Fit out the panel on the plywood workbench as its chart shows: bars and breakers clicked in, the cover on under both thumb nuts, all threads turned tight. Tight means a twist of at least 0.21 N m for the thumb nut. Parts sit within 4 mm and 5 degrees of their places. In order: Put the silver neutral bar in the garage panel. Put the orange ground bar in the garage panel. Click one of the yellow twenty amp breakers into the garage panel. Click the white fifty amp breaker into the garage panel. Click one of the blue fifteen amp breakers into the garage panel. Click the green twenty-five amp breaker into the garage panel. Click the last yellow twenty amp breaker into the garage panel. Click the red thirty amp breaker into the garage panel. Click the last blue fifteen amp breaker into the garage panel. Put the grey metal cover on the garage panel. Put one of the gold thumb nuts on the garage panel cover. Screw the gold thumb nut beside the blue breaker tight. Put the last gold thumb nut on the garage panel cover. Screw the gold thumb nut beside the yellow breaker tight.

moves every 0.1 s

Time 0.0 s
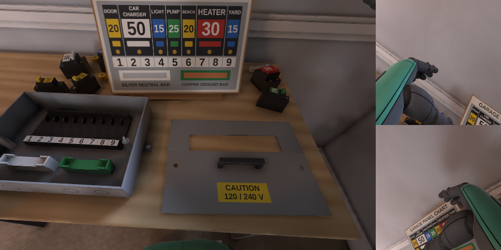C553 R556511311406500533532473591096t515488623i521606624m504606625r487607622l472604602e592592228 L393528297565504576569540439096t515512623i521394624m504394625r487393622l472396602e421599204

R500501500 L500501500
R500498499 L500498499
R500492498e505488498 L500492498e497491499
R500484497501500500500e506478494 L500484498501500500500e498482497
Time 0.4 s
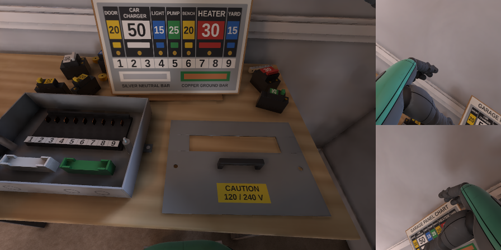C553 R556511312406500533532473591096t515488623i521606624m504606625r487607622l472604602e593593229 L393528297565504576569540439096t515512623i521394624m504394625r487393622l472396602e420600204

R500476497e506470493 L500476498e497474496
R501473498e509467496 L500473498e494472497
R501473499e508467497 L500474499e494472498
R500476500500500500500e507469496 L500476500e496473497
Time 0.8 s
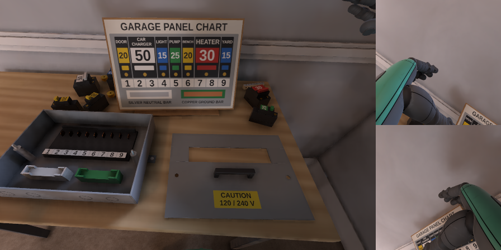C549 R556512317405499533531473591096t515488623i521606624m504606625r487607622l472604602e595593232 L393529302565503576569540440096t515512623i521394624m504394625r487393622l472396602e419602209

R500480501e505471495 L500479500500500500500e497474497
R500480500e505472495 L500480500e497475497
R500481500e504473496 L500481500e498476497
R500481501e504473496 L500481501e498476498
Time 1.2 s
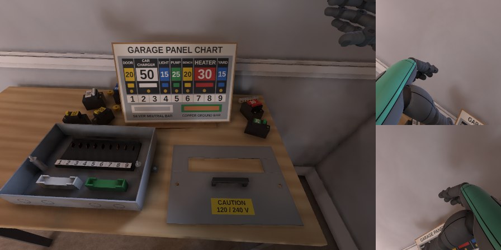C547 R555514322405499532531472591096t515488623i521606624m504606625r487607622l472604602e596594235 L393531307565503576569541440096t515512623i521394624m504394625r487393622l472396602e418603212

R500481501e505472496 L500481501e498475498
R500480501e506471496 L500481501e497475497
R500481501e506471496 L500481500e496475497
R500484501499500500500e505473495 L499483500499500500500e497476496
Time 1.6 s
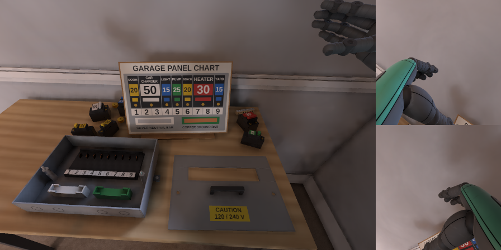C544 R555517327405499532531473591096t515488623i521606624m504606625r487607622l472604602e597594237 L392533312565503576569541440096t515512623i521394624m504394625r487393622l472396602e418604215

R500489501e502475492 L500489501e501477495
R500495501e503483493 L500496502e501485496
R500501501
hold
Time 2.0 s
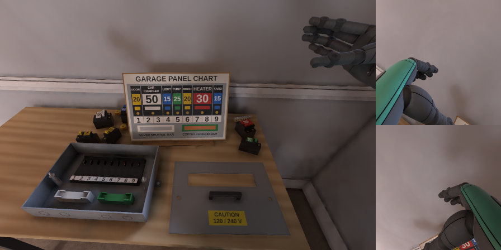C543 R555520329405500532531473591096t515488623i521606624m504606625r487607622l472604602e597593236 L392537314565504576569540439096t515512623i521394624m504394625r487393622l472396602e419604216

hold
hold
hold
hold
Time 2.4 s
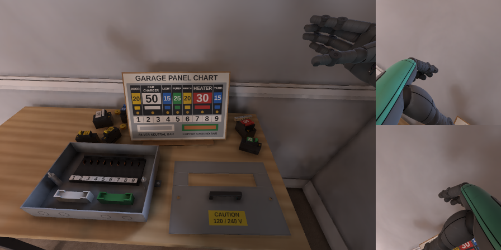C543 R555520329405500532531473591096t515488623i521606624m504606625r487607622l472604602e597593236 L392537314565504576569540439096t515512623i521394624m504394625r487393622l472396602e419604216

Ri501500500r500495501
Rm501500500r500472499l501485506
Ri502500500m502500500r501440477l505454502
Rr502443452l507438477
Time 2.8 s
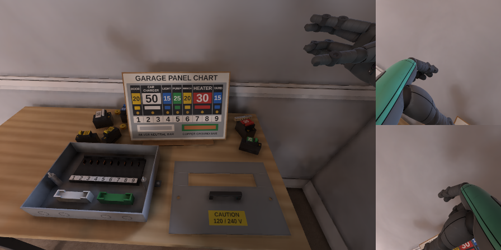C543 R555520329405500532531473591096t515488623i523605624m505606625r485556609l473569608e597593236 L392537314565504576569540439096t515512623i521394624m504394625r487393622l472396602e419604216

Rr505469449l506455454
Rr502494470l504484459
Rr500500493
Rr500500498l501500496
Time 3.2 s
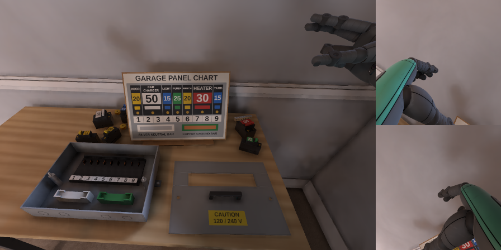C543 R555520329405500532531473591096t515488623i523606624m506606625r490540569l478539562e597593236 L392537314565504576569540439096t515512623i521394624m504394625r487393622l472396602e419604216

Rr500500498l501500498
R501499499499499502500
R502496497498498506500e504497500
R503492495497496511500e504497497
R504489492497494516500e505497495
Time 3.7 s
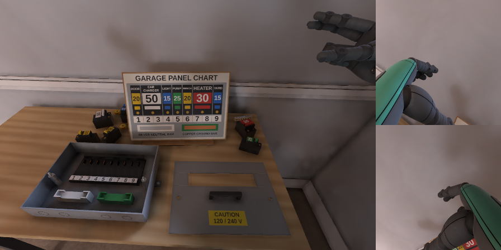C543 R556518328405493530531478593096t515488623i523606624m506606625r490540567l479539560e597593235 L392537314565504576569540439096t515512623i521394624m504394625r487393622l472396602e419604216

R508485490496492522500e505497493
R512482489494491527500e506497491
R517478488492489532500e506495490
R523476487490487537500e506494488
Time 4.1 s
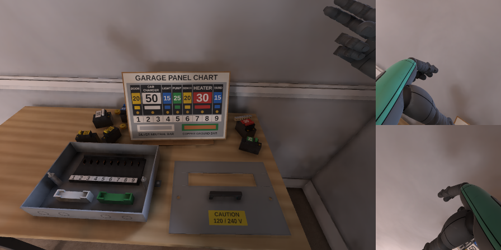C543 R560509323410462521524495597096t515488623i523606624m506606625r490540567l479539560e599592231 L392537314565504576569540439096t515512623i521394624m504394625r487393622l472396602e419604216

R531475488489485541500e507493486
R538476490488484545500e507492485
R545479493487483548500e507492484
R552484495486481552500e508491483
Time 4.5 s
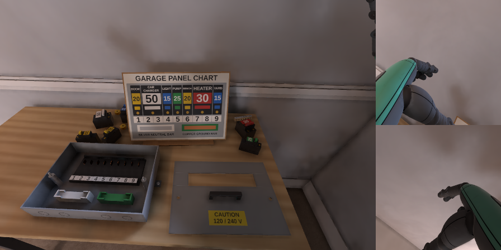C543 R576498319444419515498519598096t515488623i523606624m506606625r490540567l479539560e601590224 L392537314565504576569540439096t515512623i521394624m504394625r487393622l472396602e419604216

R557491499485480554500e508490482
R562500503484480556500e509489482
R566509508484481559500e508488483
R572522513484483563500
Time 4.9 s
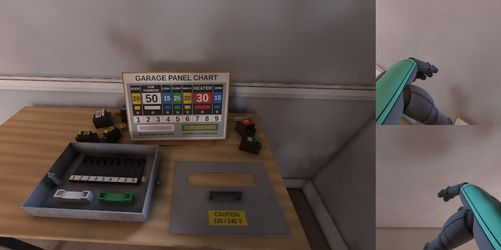C543 R603496321510405528455521587096t515488623i523606624m506606625r490540567l479539560e603586217 L392537314565504576569540439096t515512623i521394624m504394625r487393622l472396602e419604216

R578536517484487567500
R583554519484491570500e509487491
R583570518485495572500e509489494
R576582512486499573500e508489497
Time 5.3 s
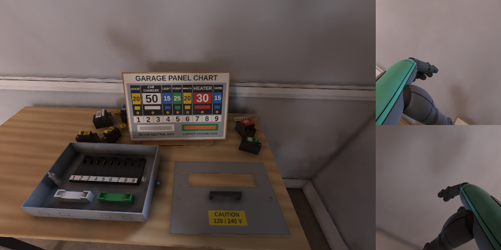C543 R634513327570447548439491578096t515488623i523606624m506606625r490540567l479539560e606582212 L392537314565504576569540439096t515512623i521394624m504394625r487393622l472396602e419604216

R563587504487503571500e509488497
R547586496488506567500e508488497
R531582491489508562500e508489498
R517572487490510556500e507490499
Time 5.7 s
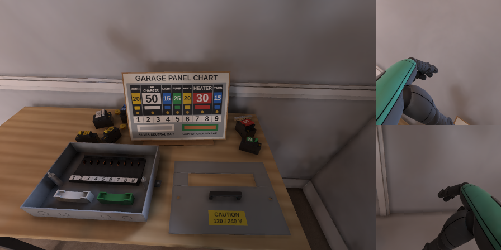C543 R658555327579543544475456586096t515488623i523606624m506606625r490540567l479539560e609578211 L392537314565504576569540440096t515512623i521394624m504394625r487393622l472396602e419604216

R507562484491510549500e506492500
R501549484492510542500e506492500
R497539485493509535500e505493500
R495529488494507528500e505493501
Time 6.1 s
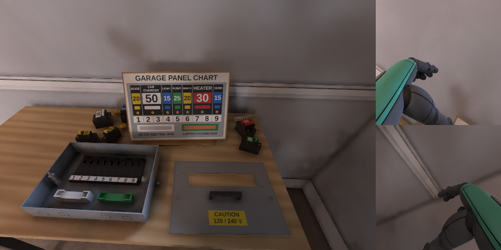C543 R658577320543585528514463592096t515488623i523606624m506606625r490540567l479539560e610575210 L392537314565504576569540439096t515512623i521394624m504394625r487393622l472396602e419604216

R495521490495505520500e504494500
R496512494497504512500
R498506497498502506500
hold
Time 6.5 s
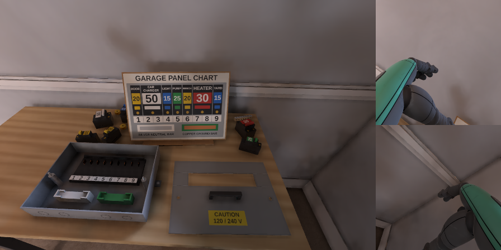C543 R656583317526594522526471592096t515488623i523606624m506606625r490540567l479539560e611574210 L392537314565504576569540439096t515512623i521394624m504394625r487393622l472396602e419604216

hold
R500502500i500498501
R502506501502500499500t500506501i500491501m500494500
R504512503503500498500t500511501i500486501m500488500
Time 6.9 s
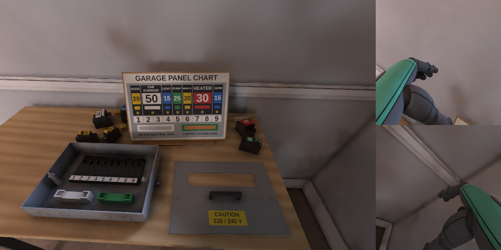C543 R656584317526594522526471592096t515489623i523602625m506605625r490540567l479539560e611574210 L392537314565504576569540439096t515512623i521394624m504394625r487393622l472396602e419604216

R507523506505500497500t500512501i501488500m500488500
R510533508507500496500t500513500i501490500m500488500
R513539509509499496500t500512500i500489500m500488500
R513538509510498496500t500513500i500489500m500488500
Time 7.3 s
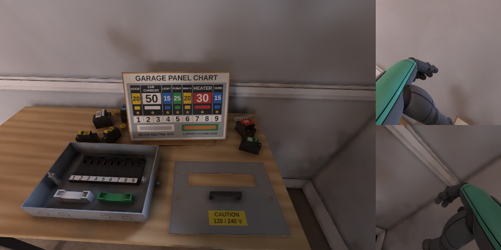C543 R660595320530590531524462589066t515506624i524585626m506588625r490540567l479539560e607579209 L392537314565504576569540439096t515512623i521394624m504394625r487393622l472396602e419604216

R510530507508498497500t500512500i500489500m500488500
R506520504505499498500t500511500i500490500m500488500
Rt500509500i500494500m500495500
R500504500t500502500i500497500m501495500
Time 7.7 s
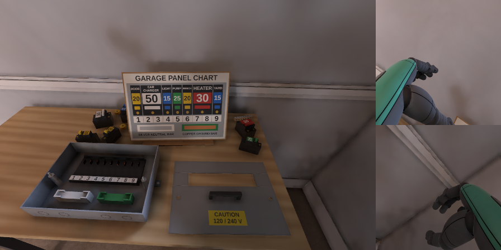C543 R663603323532587538521454586038t515520624i524572626m506574625r490540567l479539560e605582209 L392537314565504576569540439096t515512623i521394624m504394625r487393622l472396602e419604216

R500501500t500502500i500499500
Rt500506499i499495499m500495499r500500499l500500499
Rt500501500i500499500m500499500
Rt500500501i500501500
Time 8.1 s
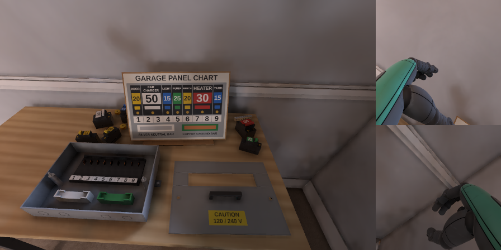C543 R663603323533587538521454586033t515523624i524570625m506571625r490540566l479539559e605582209 L392537314565504576569540439096t515512623i521394624m504394625r487393622l472396602e419604216

Rt500498500
R500501501
R500502501
hold
hold
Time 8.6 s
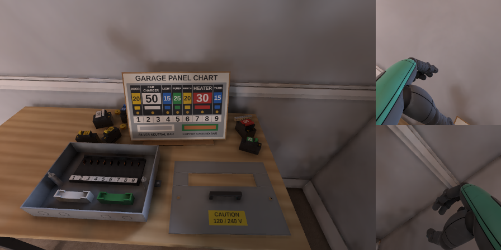C543 R663604323533587538521454586034t515522624i524571625m507571625r490540566l479539559e605582210 L392537314565504576569540439096t515512623i521394624m504394625r487393622l472396602e419604216

hold
B500500501
B501503508
B503508521
B506514537
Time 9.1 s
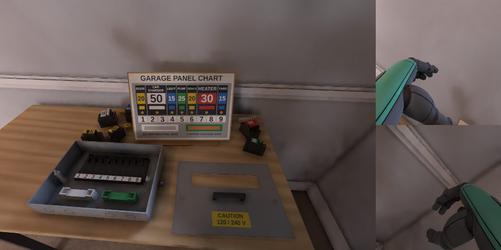C543 R663604323532587538521454586034t515522624i524571625m507571625r490540566l479539559e604582208 L392536314565504576569540440096t515512623i521394624m504394625r487393622l472396602e418604217

R497499501 B508519551
B509523563
B509527571
B510529577
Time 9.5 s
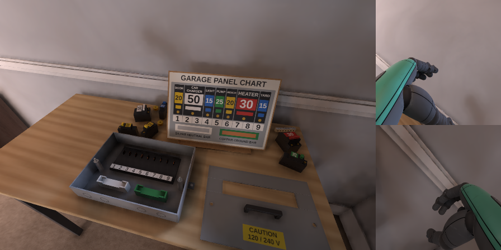C543 R663604323532587538521454587034t515522624i524571625m507571625r490540566l479539559e606582206 L392537314565504576569540439096t515512623i521394624m504394625r487393622l472396602e420604217

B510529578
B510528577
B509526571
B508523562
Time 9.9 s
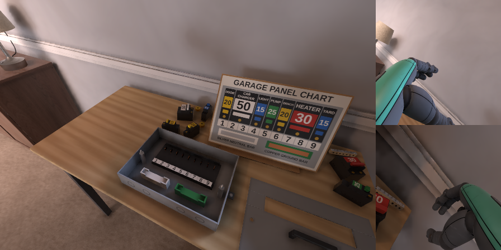C543 R663603323533587538521454587034t515522624i524571625m507571625r490540566l479539559e606582207 L392537314565504576569540439096t515512623i521394624m504394625r487393622l472396602e420604217

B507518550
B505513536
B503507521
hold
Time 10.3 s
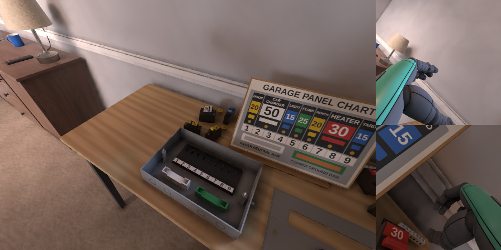C543 R663603323533587538521454587034t515522624i524571625m507571625r490540566l479539559e605582209 L392537314565504576569540439096t515512623i521394624m504394625r487393622l472396602e419604216

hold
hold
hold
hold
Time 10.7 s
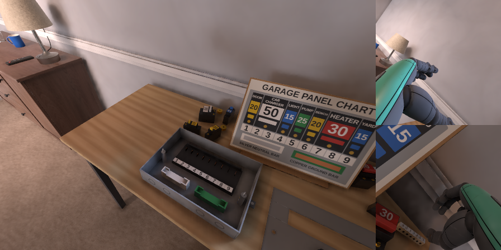C543 R663604323532587538521454586034t515522624i524571625m507571625r490540566l479539559e605582210 L392537314565504576569540439096t515512623i521394624m504394625r487393622l472396602e418604216

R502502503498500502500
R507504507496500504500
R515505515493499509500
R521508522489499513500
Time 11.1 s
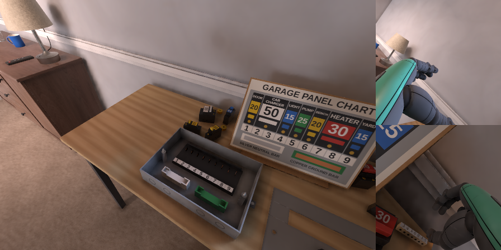C543 R665605326527590534523460589034t515522624i524571625m507571625r490540566l479539559e609579214 L392537314565504576569540440096t515512623i521394624m504394625r487393622l472396602e419604216

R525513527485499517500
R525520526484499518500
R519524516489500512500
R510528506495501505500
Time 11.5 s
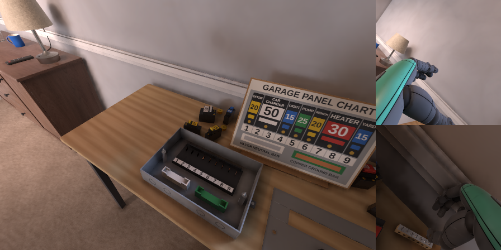C543 R673611334506598517528482594031t515522624i524571625m508565624r490540566l479539559e619566233 L392537314565504576569540439096t515512623i521394624m504394625r487393622l472396602e419604216

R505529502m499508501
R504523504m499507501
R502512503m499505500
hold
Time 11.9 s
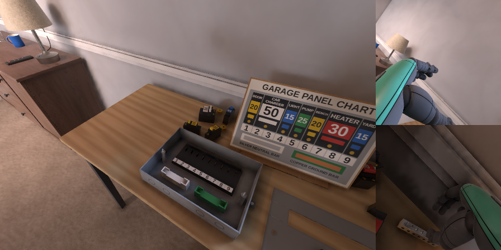C543 R674619334505599515529484594034t515522624i524571625m507571625r490540566l479539559e617568236 L392537314565504576569540439096t515512623i521394624m504394625r487393622l472396602e418604215

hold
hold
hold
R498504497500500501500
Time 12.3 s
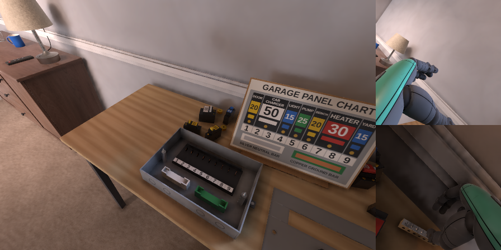C543 R674619334505599515529484594035t515522624i524571625m506573625r490540566l479539559e618568236 L392537314565504576569540440096t515512623i521394624m504394625r487393622l472396602e419604216

R497507493m500501500
R496515491m500499500
R497521492m500498500
R499522496m500498500
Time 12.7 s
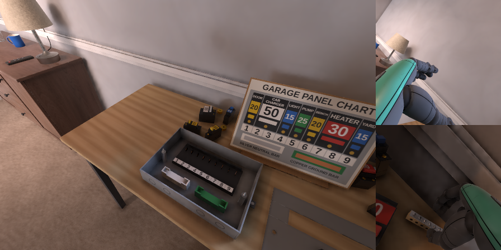C543 R673625331505599515529484594035t515522624i524571625m506573625r490540566l479539559e617570234 L392537314565504576569540439096t515512623i521394624m504394625r487393622l472396602e419604216

R500520499
R500515500
R500512500
hold
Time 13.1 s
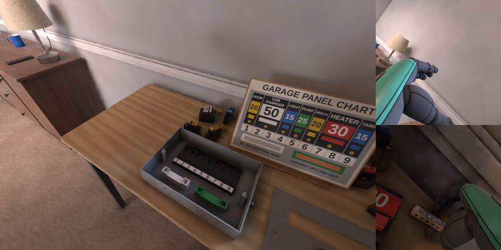C543 R673629331505599515529484594034t515522624i524571625m506572625r490540566l479539559e616572235 L392537314565504576569540440096t515512623i521394624m504394625r487393622l472396602e419604216

Rt500500501
R501508500
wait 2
R499505500t500505500i500495500m500495500
R498502499
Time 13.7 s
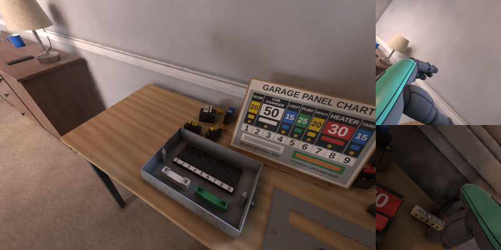C543 R673628331504599515529485594032t515523624i524570625m506571625r490540566l479539559e616572235 L392537314565504576569540440096t515512623i521394624m504394625r487393622l472396602e419604216

Rt500505500i500495500m500495500
Rt500504500i500495500m500495500
Rt500504500i500495500m500495500
Rt500504500i500495500m500495500
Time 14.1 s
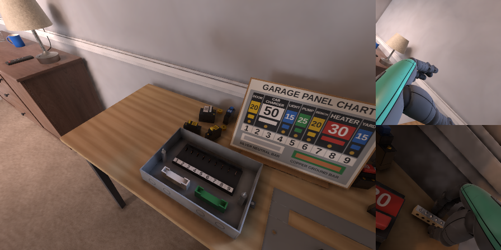C543 R672628331504599515529485594019t515529624i524563626m506564625r490540566l479539559e616572234 L392537314565504576569540439096t515512623i521394624m504394625r487393622l472396602e419604216

R500501501t500504500i500495500m500495500
Rt500504500i500495500m500495500
R501500501t500505500i500494500m500495500
R501500501t500505500i500494500m500495500
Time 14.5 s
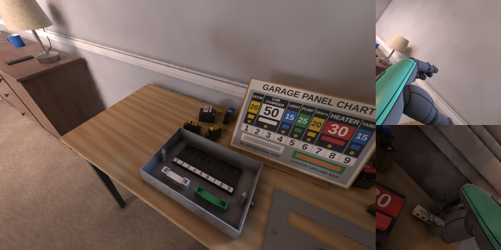C543 R672628331504599515529484594010t515533625i524558626m506558626r490540566l479539559e616572234 L392537314565504576569540439096t515512623i521394624m504394625r487393622l472396602e419604216

R501501501t500504499i500498499m500499499
Rt501511496i499496497m500496497r500501498l500501498
Rt502518493i498493496m500494496r500500497l501500497
R500501501m500493496r500500497l501500497
